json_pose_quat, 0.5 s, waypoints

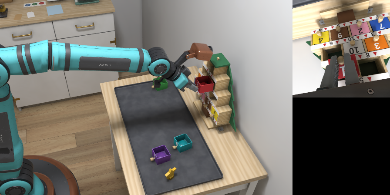R 845 56 221, 70 6 -71, -9 100 -1, 12. Camera 487 -849 1050, 13 72 -68, 98 -18 -1
{"arm": {"position": [0.845, 0.056, 0.221], "rotation": [0.381, -0.043, 0.923, 0.015], "gripper": 0.012}}

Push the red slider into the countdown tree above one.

{"arm": {"position": [0.877, 0.059, 0.220], "rotation": [0.381, -0.044, 0.923, 0.019], "gripper": 0.007}}
